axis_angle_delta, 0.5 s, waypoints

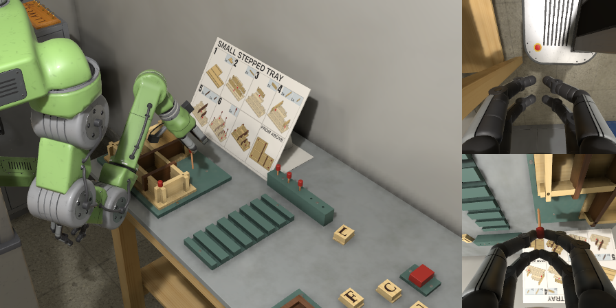R 462 -23 978, 49 1 -87, -2 100 0, 6, tips 18 -8 146, 18 14 146, -18 4 145, -18 -5 145. L 134 194 631, 0 0 -100, -100 0 0, 9, tips 18 13 147, 18 -12 146, -18 -12 147, -18 13 146. Base. Camera -231 -1192 1980, 45 65 -61, 82 -57 0

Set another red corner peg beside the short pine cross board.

right position: -1.9 2.3 -1.8; rotation: 0.08 0.10 0.99 3.8; gripper: 0.0; thumb: 0.0 2.0 -1.0; index: 0.1 -3.3 -1.8; middle: 0.0 -2.6 -1.6; ring: 0.0 2.6 -1.6
left position: 0.0 0.0 0.0; gripper: 1.0; thumb: 0.0 0.0 0.0; index: 0.0 0.0 0.0; middle: 0.0 0.0 0.0; ring: 0.0 0.0 0.1
base: 0.0 0.0 0.0
